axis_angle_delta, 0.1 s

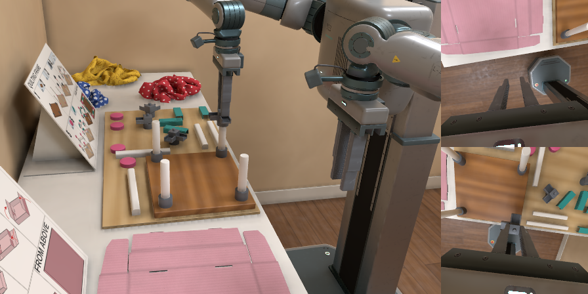R 430 -31 174, 1 0 -100, -1 -100 0, 27. L 313 449 221, 0 0 -100, -2 -100 0, 31. Base. Camera 714 1100 640, -21 -87 -45, -97 22 4

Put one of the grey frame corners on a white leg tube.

right position: 0.0 0.0 0.0; gripper: 3.8
left position: 0.0 0.0 0.0
base: 0.0 0.0 0.0
